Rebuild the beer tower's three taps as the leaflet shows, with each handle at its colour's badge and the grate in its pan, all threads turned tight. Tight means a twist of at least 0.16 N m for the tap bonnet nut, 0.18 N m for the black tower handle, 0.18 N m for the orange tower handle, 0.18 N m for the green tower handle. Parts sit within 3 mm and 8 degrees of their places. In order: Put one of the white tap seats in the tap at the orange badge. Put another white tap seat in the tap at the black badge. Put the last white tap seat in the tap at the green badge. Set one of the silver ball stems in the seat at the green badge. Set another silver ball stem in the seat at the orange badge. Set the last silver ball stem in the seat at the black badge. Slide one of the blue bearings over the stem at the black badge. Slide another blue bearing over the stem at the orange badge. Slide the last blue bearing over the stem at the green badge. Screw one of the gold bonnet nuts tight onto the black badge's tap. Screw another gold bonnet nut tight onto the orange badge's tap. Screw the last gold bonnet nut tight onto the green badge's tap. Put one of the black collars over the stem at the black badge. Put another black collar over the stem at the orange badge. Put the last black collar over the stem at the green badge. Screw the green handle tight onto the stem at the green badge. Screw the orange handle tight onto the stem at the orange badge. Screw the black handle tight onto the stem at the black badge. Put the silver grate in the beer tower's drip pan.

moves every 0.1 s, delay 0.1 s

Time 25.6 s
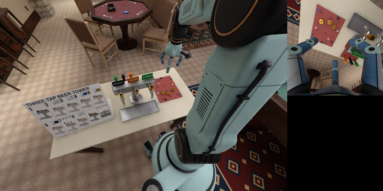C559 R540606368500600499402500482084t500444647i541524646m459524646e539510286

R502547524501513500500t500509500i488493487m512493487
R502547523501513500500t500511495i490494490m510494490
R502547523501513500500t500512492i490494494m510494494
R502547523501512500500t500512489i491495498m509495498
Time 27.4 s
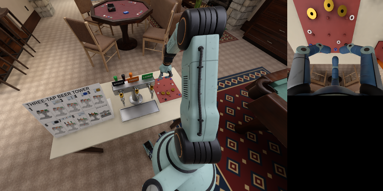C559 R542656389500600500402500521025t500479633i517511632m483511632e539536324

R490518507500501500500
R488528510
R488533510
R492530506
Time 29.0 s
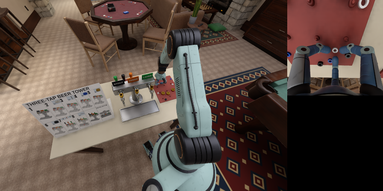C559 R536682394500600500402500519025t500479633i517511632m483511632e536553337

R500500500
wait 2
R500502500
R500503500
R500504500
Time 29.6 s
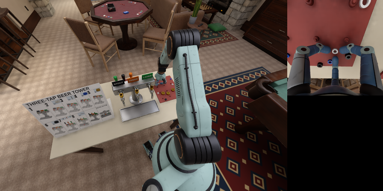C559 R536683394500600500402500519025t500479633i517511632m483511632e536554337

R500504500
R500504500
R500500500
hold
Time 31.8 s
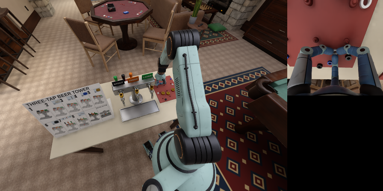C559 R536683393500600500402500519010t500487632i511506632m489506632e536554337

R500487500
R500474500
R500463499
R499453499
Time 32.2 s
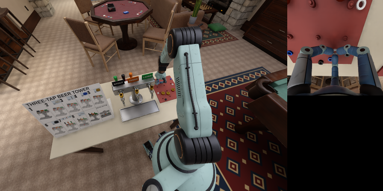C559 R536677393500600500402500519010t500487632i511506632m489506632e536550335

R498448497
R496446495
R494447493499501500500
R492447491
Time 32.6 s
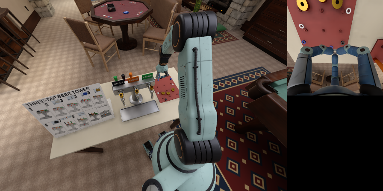C559 R535656392500600501402500519010t500487632i511506632m489506632e536537325

R491448488
R488450485
R486451482500501500500
R483453477
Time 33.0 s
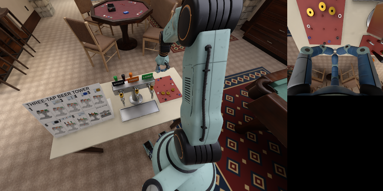C559 R531633387500600500402500520010t500487632i511506632m489506632e535525313

R480457473
R477463470
R474468466
R471474462
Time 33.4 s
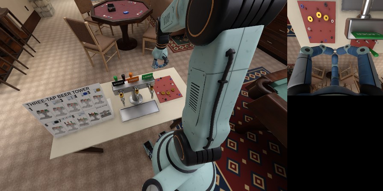C559 R523614375500600501402500521010t500487632i511506632m489506632e534515297

R469480460499501500500
R468487458
R467494457
R467501456
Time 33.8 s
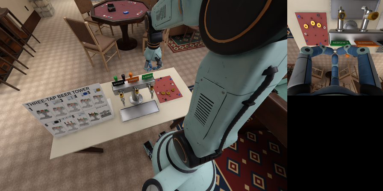C559 R510605358501600501402500522010t500487632i511506632m489506632e534509282

R467506457499500501500
R468512458
R471516462
R480517473
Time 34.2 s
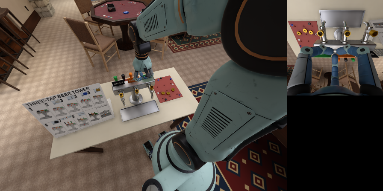C559 R496607340501600501402500522010t500487632i511506632m489506632e535506272

R489515486
R495511494499501501500
R498505498
R499502499
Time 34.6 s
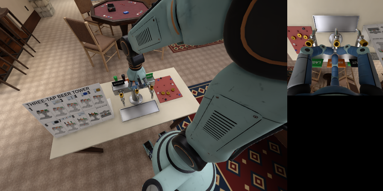C559 R490613332500600500403500522010t500487632i511506632m489506632e535506272

hold
hold
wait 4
R499501500
R498503501
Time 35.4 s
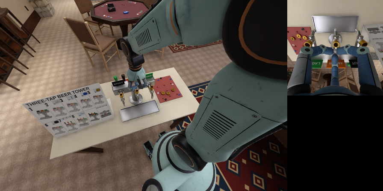C559 R490614332500600500403500522010t500487632i511506632m489506632e534506272

R497504502
R498505502
R499505501
R499505500
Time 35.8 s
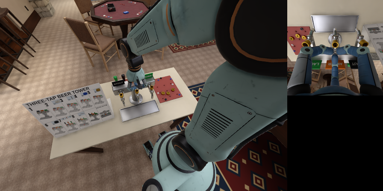C559 R489616333500600500403500522010t500487632i511506632m489506632e533507273

R500505500
R500506500
R500505500
R500505500
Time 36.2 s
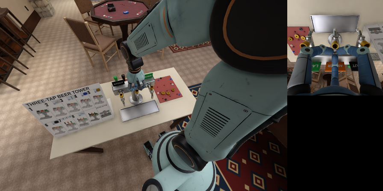C559 R489618333500600500403500522010t500487632i511506632m489506632e533507275

R500506500t500502499i496496497m506499497
R500506500
R500505500
R500505500
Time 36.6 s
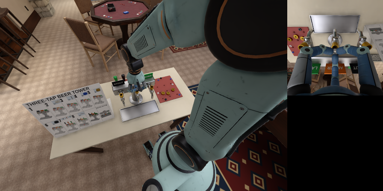C559 R489620333500600500403500522010t500486633i512506633m490506632e532508276

R500505500
R500506500
R500506500t500503498i494498496m504498497
R500505499
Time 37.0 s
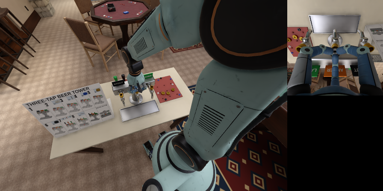C559 R489623333500600500403500522010t500486633i512505633m490506632e531508277

R500504499
R500504500
R500503501
R500500500
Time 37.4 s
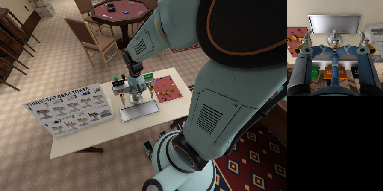C559 R489624333500600500403500522010t500487632i511506632m489507632e530508278

R500499500
hold
hold
hold
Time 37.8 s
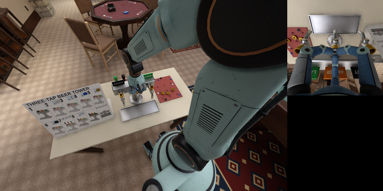C559 R489624332500600500403500522010t500487632i511506632m489506632e530508278

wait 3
R499500500
R499501500i496497497m504497497
R500501499
hold
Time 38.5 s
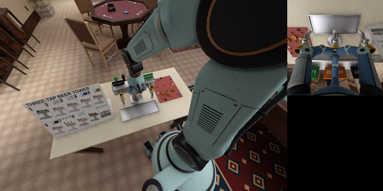C559 R489624332500600500403500522010t500487632i511506632m489506632e530508278

R502501499
R502501500
hold
R501500501
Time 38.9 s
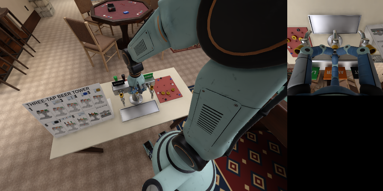C559 R489624332500600500403500522010t500487632i511506632m489506632e530508278

R500500501
hold
R499500500
hold
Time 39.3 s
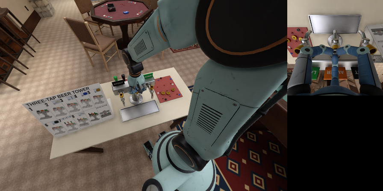C559 R489625333500600500403500522010t500487632i511506632m489506632e530508278

R499500499
R500501499
hold
hold
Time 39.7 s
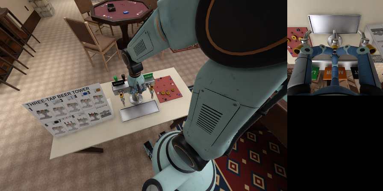C559 R489625332500600500403500522010t500486632i511506632m489506632e530508278

Ri497497499
R501499500t500501499i499499499m502498498
Rt500499500i500500499m499500500
R500499500t500497500i502501499m498501500
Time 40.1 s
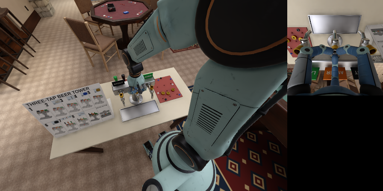C559 R489625332500600500403500522010t500486632i511506632m489506632e530508278

Rt500495500i504502500m496502500
Rt500494500i506504501m494504500
hold
hold
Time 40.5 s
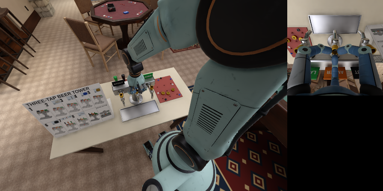C559 R489624332500600500403500522018t500482632i514508632m485508632e530508278

R501490501
R504481502
R514479508500501500500
R525482514500502500500
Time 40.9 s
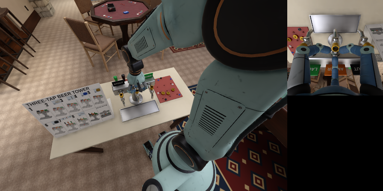C559 R490620333500600500403500522025t500479632i517510632m482510632e532508276

R536491518500503499500
R545500518500504499500
R548507516500505499500
R549511515500505499500
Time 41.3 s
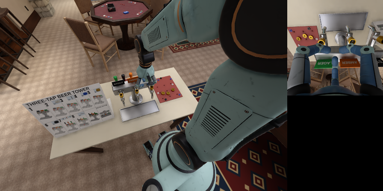C559 R504616340500600500404500527025t500479632i517510632m482510632e535507273

R549515515500505499500
R548518516500505499500
R545520518501506499500
R543522522501506499500
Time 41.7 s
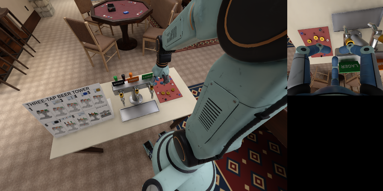C559 R525622346499600499406500534025t500479632i517510632m482510632e536508278

R539523526500506499500
R535524530500506499500
R531525534501505499500
R529526536501505499500
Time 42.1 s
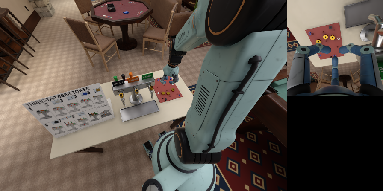C559 R542631357499600499409500542025t500479632i517510632m482510632e539512292

R526527537501506499500
R525529538501506499500
R524531537501505499500
R523532535501505500500
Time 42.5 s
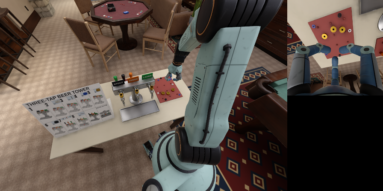C559 R554643373500600499413500549025t500479632i517510632m482510632e544522310

R524535533501505500500
R524537529501505499500
R521541523501505499500
R517540516501504500500
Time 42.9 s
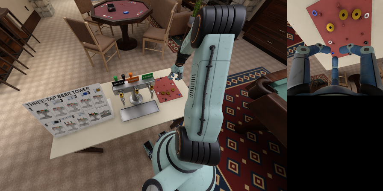C559 R565657387500600499417500556025t500479632i517510632m482510632e550536325

R510533509
R504524504501501500500
R500513501
R500505500
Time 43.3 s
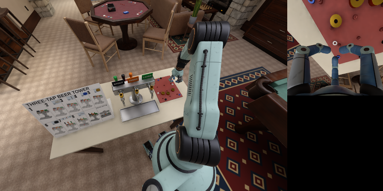C559 R570671391500600500419500559025t500479632i517510632m482510632e554547333

hold
R500501500
hold
hold
hold
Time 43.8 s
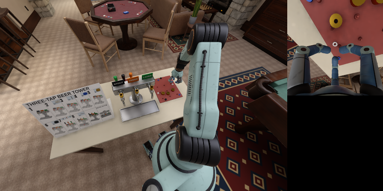C559 R570673391500600500419500559025t500479632i517510632m482510632e554548333

R500509499500501499500
R500519499
R500523500
R500520500
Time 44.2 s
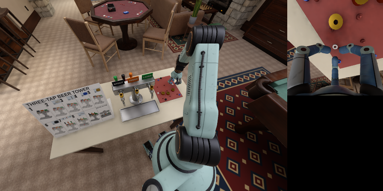C559 R570678391501600500420500560025t500479632i517510632m482510632e554550335

R500514500500500500500
R500508500
hold
R500501499
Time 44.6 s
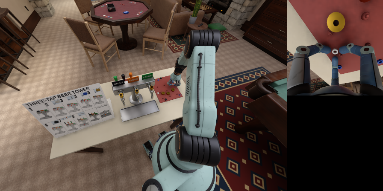C559 R570683391501600500420500560025t500479632i517510632m482510632e555554337

Rt500505500i496498500m504498500
hold
Rt500505500i496498500m504498500
Rt500504500i496498500m504498500
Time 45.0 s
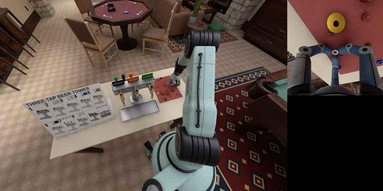C559 R570683391501600500420500559018t500484632i514508632m485509632e555554337

Rt500504500i496498500m504498500
Rt500504500i496498500m504498500
Rt500504500i496497500m504498500
Rt500500499i498499498m502499498
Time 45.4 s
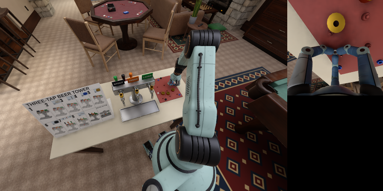C559 R570683391501600500420500559010t500488633i511507633m488507633e555554337

Rt500502497i495497496m505497496
hold
Rm504498497
Ri496498497
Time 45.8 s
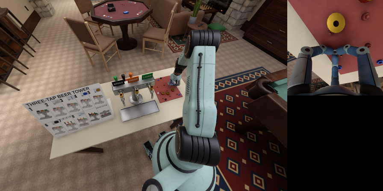C559 R570683391500600500420500559010t500487632i511506633m488506633e555554337

hold
hold
R500493500
R500484500
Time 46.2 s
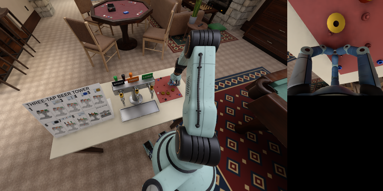C559 R570683391500600500420500559010t500487632i511506632m488507632e555554337

R498471499
R495460498500499500500
R490453494500497500500
R485450489499496500500
